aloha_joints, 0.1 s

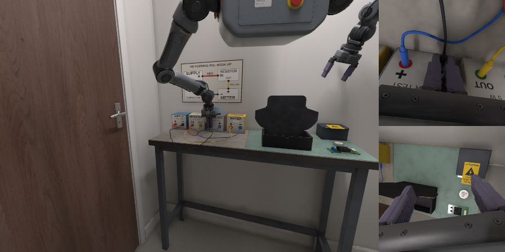R joints 39 124 -67 136 -31 7 -67, 286 -457 346, 37 20 -91, 1 -98 -21, 94. L joints 34 36 -64 86 -50 -43 90, 473 175 50, 27 -8 -96, 30 95 0, 10. Torso joints 714. Base. Camera -731 231 324, 97 7 -22, 7 -100 -3
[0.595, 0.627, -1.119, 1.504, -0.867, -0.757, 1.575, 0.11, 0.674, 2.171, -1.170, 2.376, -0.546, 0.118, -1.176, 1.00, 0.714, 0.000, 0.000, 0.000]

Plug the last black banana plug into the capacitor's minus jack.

[0.599, 0.625, -1.116, 1.502, -0.839, -0.755, 1.563, 0.00, 0.674, 2.167, -1.163, 2.372, -0.550, 0.119, -1.174, 1.00, 0.714, 0.000, 0.000, 0.000]
